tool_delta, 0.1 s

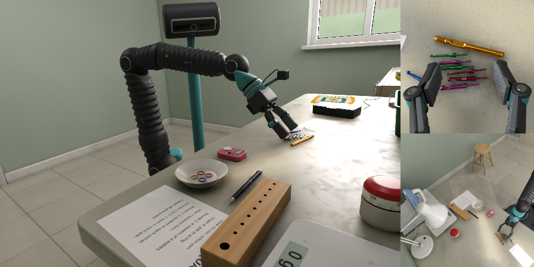R 226 232 670, 55 73 -41, -61 0 -79, 62. Camera 261, -2 32 95, 100 8 0

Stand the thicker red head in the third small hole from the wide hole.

R492500506500500500500
